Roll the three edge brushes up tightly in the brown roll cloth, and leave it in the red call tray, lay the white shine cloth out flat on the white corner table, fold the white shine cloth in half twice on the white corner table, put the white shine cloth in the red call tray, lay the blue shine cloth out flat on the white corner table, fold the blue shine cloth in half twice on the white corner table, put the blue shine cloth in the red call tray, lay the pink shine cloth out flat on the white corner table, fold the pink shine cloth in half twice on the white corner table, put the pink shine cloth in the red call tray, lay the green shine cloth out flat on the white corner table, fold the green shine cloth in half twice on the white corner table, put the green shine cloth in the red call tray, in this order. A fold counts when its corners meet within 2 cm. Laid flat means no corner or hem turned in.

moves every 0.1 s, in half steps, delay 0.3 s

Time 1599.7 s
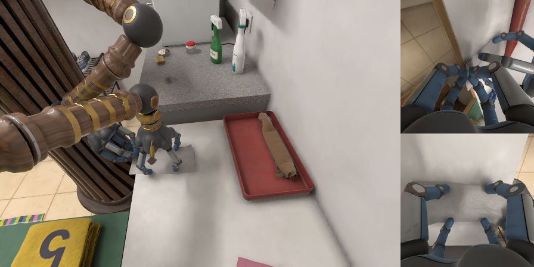C547 R460643349499600500422499563114t500434679i567500678m500567679r433500679e411531268 L429644356574564481562446557005t500514674i512499672m501489672r489503672e459540391

hold
Rr499500500 Lm499516490r516497490
Lt500489494i484500490
hold
Rm500498500
Lt500489493m498517489r516496490
hold
R500504502 L498498506i483501490
L499496510
L499496514
Rr500500501 L499498514t500488493
L499498512r517496489e500496500
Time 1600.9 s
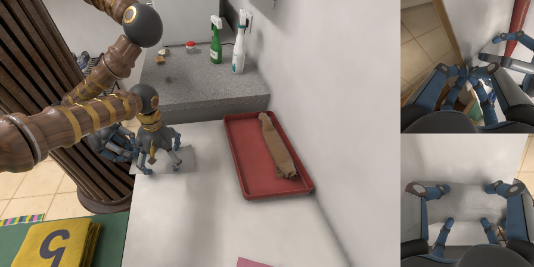C547 R460643349499600500422499563114t500434679i567500678m500567679r433500679e411531268 L429644357574564481562446557005t500514675i511499673m502489673r489503673e459540392

Rt500499500m499497500 L499498512
R498504500r499500500 L497496510i483501489m499518489
R498500500t500501500i499500501m500498500r502500500
R500490500t500508499i490500499m500490499r510500499
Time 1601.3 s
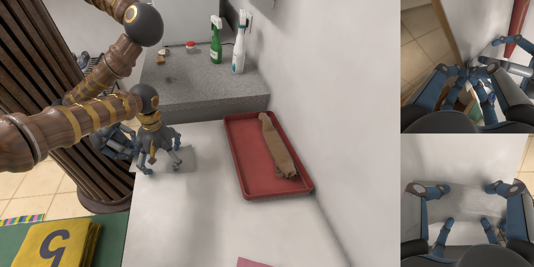C547 R460643349499600500422499563114t500434679i567500678m500567679r434500679e411531268 L429644359574564481562446557005t500514675i511499673m502489673r490503673e460540392

R500480498t500514498i481500497m501481497r519500497
R500472498t500517497i477500495m500477495r523500495
R497472492500500498500t500515497i480500496m500480495r521500495
R499478484502502498500t500499502i503500503m500503503r497500503
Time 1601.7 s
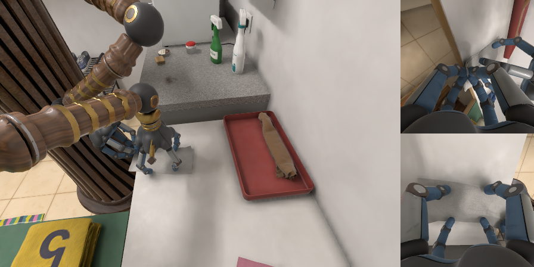C547 R460641348499600500422499563098t500441678i558500678m500558678r442500678e410529267 L429644360574564481562446557005t500514675i511499673m501489674r489504673e460540392

R500482474506506498500t500496503i506500504m500506504r494500504 L500500502
R499484464510510497500t500497503i508500504m500508504r491500504
R496486454512514495500t500501500i502500501e435496459
R494488448514516495500e429496460
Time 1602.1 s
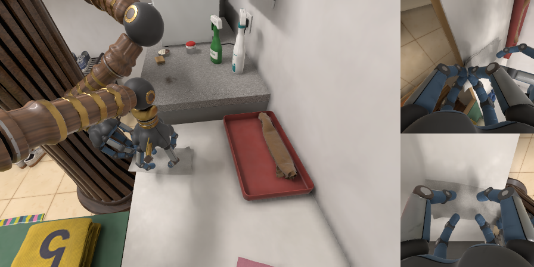C547 R460636344500600502424499565081t500448678i549500678m500549678r452500678e406526264 L429644360574564481562446557005t500514675i511499673m501489674r489504673e460540392

R494488450516516495500e421508460 L498498502500500502500
R494488454515518493500e419514464 L500496502498500504500
R493492462515518493500 L500496502499500508500
R490496475515518493500 L500496504499500514500
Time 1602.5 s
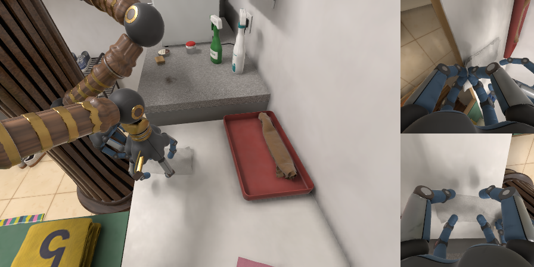C547 R460633334505599512431495572082t500449679i551500679m500550679r449500679e390526255 L429644360574565481562446557005t500514675i511499673m501489674r489504673e461540392

R487496485515518493500t500505500i494500500m500494500r506500500 L502494504498500520500
R481500493517520493500t500510500i488500500m500489500r512500500 L504494504496500524500
R474502496517520493500t500511500i488500500m500488500r512500500 L506492504496500528500
R466502497519522492500t500511500i489500500m500489500r511500500 L504492504498500528500i482501489e551468562
